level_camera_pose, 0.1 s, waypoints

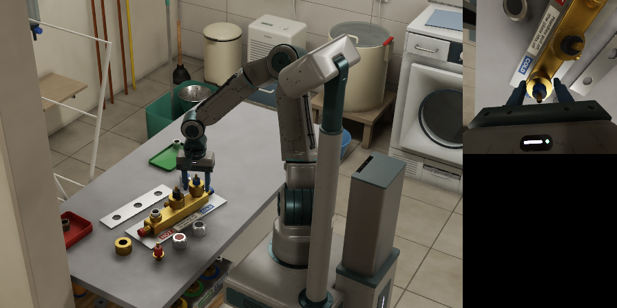R -105 1316 1817, 1 100 0, -99 1 13, 56. Base. Camera 1387, 0 55 84, 100 0 0
R474829704501600500401501513056 B500500500

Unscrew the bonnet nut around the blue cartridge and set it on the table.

R474829704501600500456501590056
